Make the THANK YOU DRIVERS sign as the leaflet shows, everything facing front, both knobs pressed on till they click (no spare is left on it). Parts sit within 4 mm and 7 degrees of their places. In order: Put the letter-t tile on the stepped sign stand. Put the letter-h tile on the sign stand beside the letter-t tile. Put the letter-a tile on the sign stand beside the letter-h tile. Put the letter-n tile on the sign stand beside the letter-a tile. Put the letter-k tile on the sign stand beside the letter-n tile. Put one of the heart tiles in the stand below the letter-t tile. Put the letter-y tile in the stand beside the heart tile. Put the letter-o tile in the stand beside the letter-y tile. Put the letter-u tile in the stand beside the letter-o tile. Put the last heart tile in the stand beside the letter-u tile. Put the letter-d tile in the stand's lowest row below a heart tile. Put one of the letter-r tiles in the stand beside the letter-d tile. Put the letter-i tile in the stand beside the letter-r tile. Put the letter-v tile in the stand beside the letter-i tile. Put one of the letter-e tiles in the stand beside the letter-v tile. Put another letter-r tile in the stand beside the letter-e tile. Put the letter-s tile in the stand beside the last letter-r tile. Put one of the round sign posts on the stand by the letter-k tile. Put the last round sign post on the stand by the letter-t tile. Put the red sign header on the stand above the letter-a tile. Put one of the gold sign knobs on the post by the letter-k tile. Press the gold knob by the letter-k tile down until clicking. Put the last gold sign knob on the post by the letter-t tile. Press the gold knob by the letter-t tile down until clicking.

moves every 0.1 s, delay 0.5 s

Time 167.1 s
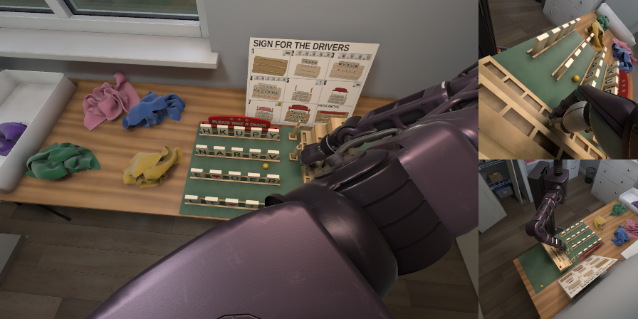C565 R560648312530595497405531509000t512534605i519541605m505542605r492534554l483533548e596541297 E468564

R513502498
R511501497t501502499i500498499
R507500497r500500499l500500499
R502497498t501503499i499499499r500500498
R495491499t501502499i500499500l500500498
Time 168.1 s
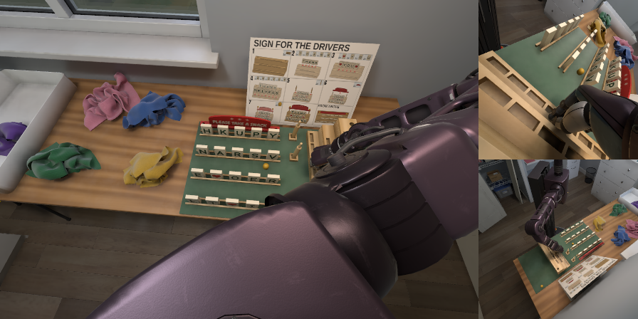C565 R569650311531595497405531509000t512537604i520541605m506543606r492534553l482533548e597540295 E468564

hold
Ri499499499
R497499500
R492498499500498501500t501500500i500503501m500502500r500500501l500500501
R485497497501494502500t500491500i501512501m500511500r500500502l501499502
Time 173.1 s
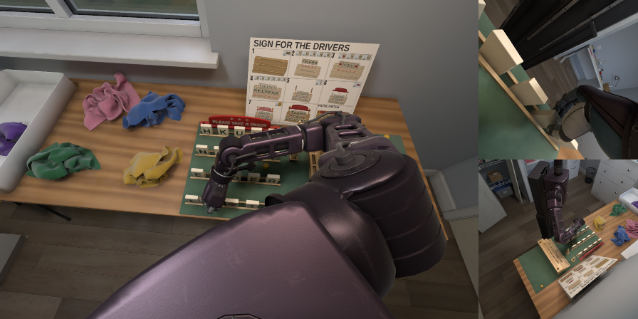C565 R478648285463592511488507401019t512524604i519555605m505556604r492534555l482533550e559595311 E468564

Rt499508498
hold
hold
R499496500
R500491500499500500500
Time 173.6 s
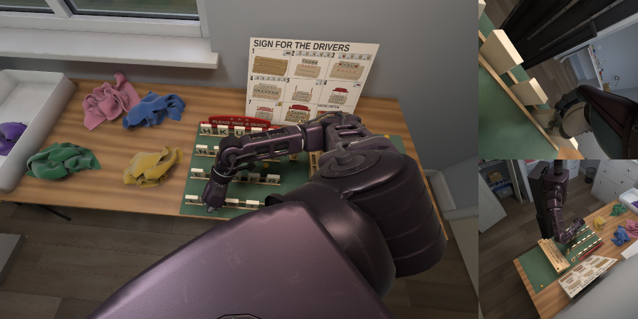C565 R478648285463592511488507401009t513530604i518551604m504551602r492534555l482533550e559595311 E468564

R502483503
R506476508498500500500
R514470518496500501500
R522467529495500501500
R531467539493500502500
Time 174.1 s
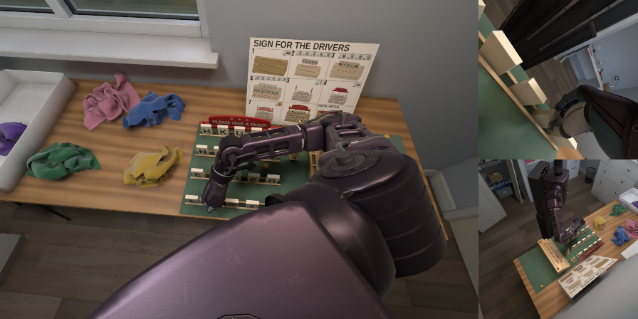C565 R478647285463592511488506401009t513530604i518551604m503551602r492534555l482533550e559595311 E468564

R537468545492502502500
R543472543494507502500
R549476538496513501500
R555483528500520499500
R561488522504527498500
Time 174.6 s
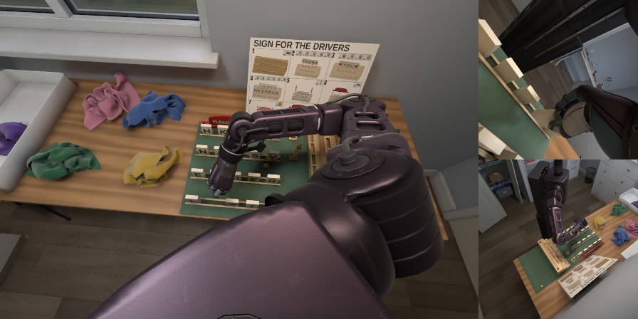C565 R486633295462592505488500401008t513530604i518551604m503551602r492534555l482533550e566586314 E468564

R565492517506532496500
R566494514507535495500e522425462
R566494515507536493500e514439461
R566494515506536493500e510455460
R567495515505536492500e507468463
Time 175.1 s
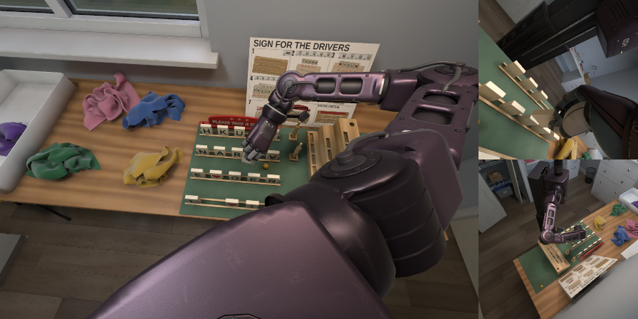C565 R511621314461592508465493407008t513530604i518551604m503551602r492534555l482533550e586562307 E468564

R566495515504536492500e506477466
R563495515503535491500e503484474
R560496515502533491500
R551498514501529493500
R538501511500522494500
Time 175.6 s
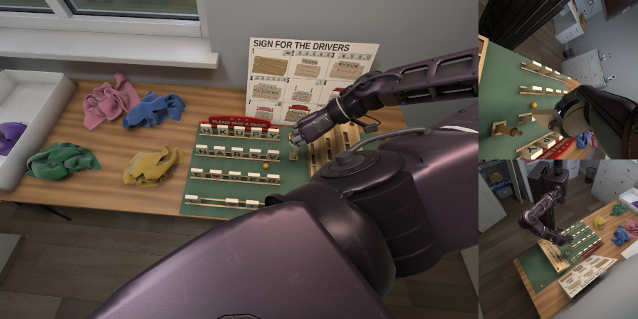C565 R548617323486592537416508447008t513530604i518551604m503551602r492534555l482533550e598527288 E468564

R523503507500514496500
R511504504500507498500
hold
hold
R498500499500500499500
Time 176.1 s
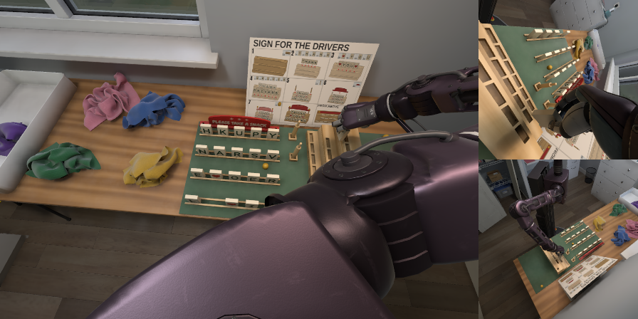C565 R578616330519590539402521499008t513530604i518551604m503551602r492534555l482533550e599518275 E468564

hold
hold
hold
hold
R498499501
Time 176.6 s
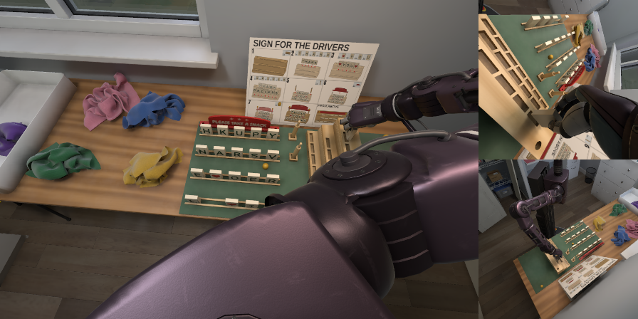C565 R585617331528589535404525512008t513530604i518551604m503551602r492534555l482533550e599518275 E468564

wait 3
R500505501502500499500
R501510501504500497500
R500510501
R499506500
R497502500
